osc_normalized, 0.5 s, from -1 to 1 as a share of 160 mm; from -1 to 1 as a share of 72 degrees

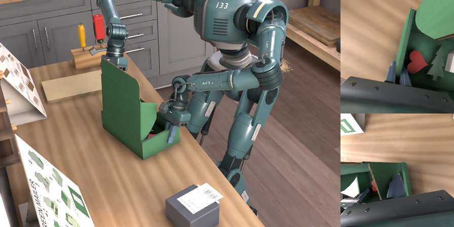R 528 -104 956, 37 22 -90, -1 -97 -25, 0. L 481 147 838, 34 -2 -94, -6 -100 0, 9. Base. Camera 1399 1190 1877, -55 -62 -56, -73 68 -2

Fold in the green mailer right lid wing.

[0.364, 0.273, -0.002, -0.090, -0.071, -0.028, 0.99, 0.004, -0.002, 0.000, -0.005, 0.001, 0.003, 0.89, 0.000, 0.000, 0.000]
